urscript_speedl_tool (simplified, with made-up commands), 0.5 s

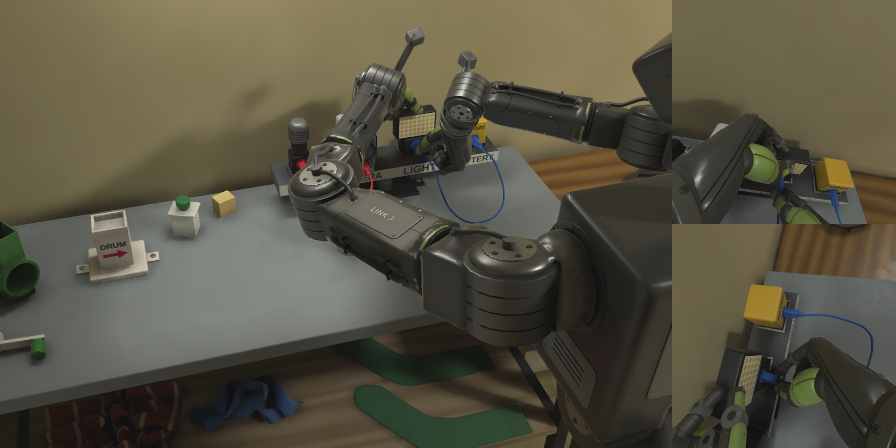R 164 821 1282, -66 62 42, 73 65 19, 0, tips 14 39 124, 23 56 126, 6 43 72, -10 40 64, -21 39 58. L 142 743 1318, 64 67 38, 59 -10 -80, 2, tips 15 -36 124, 16 -61 126, 6 -43 75, -10 -40 66, -21 -39 60. Base. Camera 926, 0 61 79, 100 0 0

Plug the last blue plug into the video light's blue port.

right: speedl(in_tool([0.020, -0.005, 0.015, 0.00, 0.00, 0.00]), a=5)
right: rq_move(255)
right: set_thumb([0.003, 0.007, -0.005])
right: set_index([0.002, -0.008, -0.006])
right: set_middle([0.002, 0.000, -0.010])
right: set_ring([0.000, 0.000, -0.009])
right: set_little([0.002, 0.002, -0.006])
left: speedl(in_tool([0.001, 0.003, 0.000, 0.00, 0.00, 0.00]), a=5)
left: rq_move(231)
left: set_thumb([0.000, 0.000, 0.000])
left: set_index([-0.002, 0.009, 0.001])
left: set_middle([0.000, 0.000, 0.000])
left: set_ring([0.000, 0.000, 0.000])
left: set_little([0.000, 0.000, 0.000])
set_base([0.000, 0.000, 0.000])
